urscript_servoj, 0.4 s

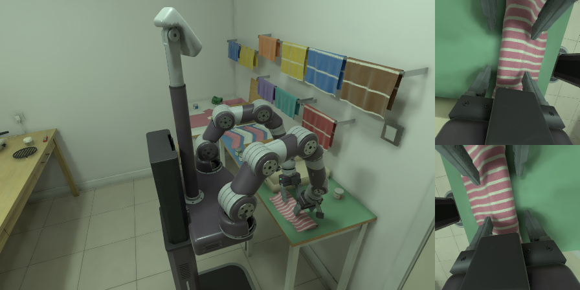R joints -9 33 38 87 49 26 -126, 438 -54 40, 0 34 -94, 100 -1 0, 70. L joints -11 31 43 83 47 27 -122, 434 44 40, -1 -34 -94, -100 0 1, 70. Torso joints 697. Base. Camera -153 -785 927, 23 83 -50, 95 -29 -6
servoj([-0.1574, 0.5836, 0.6647, 1.5222, 0.8598, 0.4555, -2.2046]) # right
rq_move(65) # right
servoj([-0.1835, 0.5425, 0.7463, 1.4553, 0.8183, 0.4783, -2.1330]) # left
rq_move(66) # left
set_torso([0.697])
set_base([0.000, 0.000, 0.0000])

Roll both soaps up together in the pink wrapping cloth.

servoj([-0.1620, 0.6132, 0.6909, 1.4855, 0.8974, 0.4399, -2.2360]) # right
rq_move(73) # right
servoj([-0.1844, 0.5762, 0.7735, 1.4136, 0.8606, 0.4693, -2.1760]) # left
set_base([0.000, 0.000, -0.0002])
